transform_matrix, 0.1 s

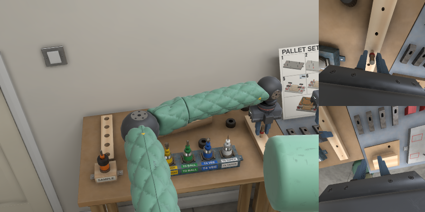R 557 -469 180, 0 0 -100, -21 -98 0, 33. L 691 -321 61, 1 0 -100, -20 -98 0, 26. Base. Camera -167 324 1041, 75 -21 -63, -32 -95 -7
right matrix: 0.978 -0.208 0.001 0.557 -0.208 -0.978 -0.001 -0.469 0.001 0.001 -1.000 0.180; gripper: 0.033
left matrix: 0.979 -0.201 0.005 0.691 -0.201 -0.979 0.002 -0.321 0.005 -0.003 -1.000 0.061; gripper: 0.026
base: 0.000 0.000 0.000

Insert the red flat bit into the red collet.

right matrix: 0.978 -0.208 0.000 0.557 -0.208 -0.978 -0.002 -0.469 0.001 0.002 -1.000 0.180
left gripper: 0.000
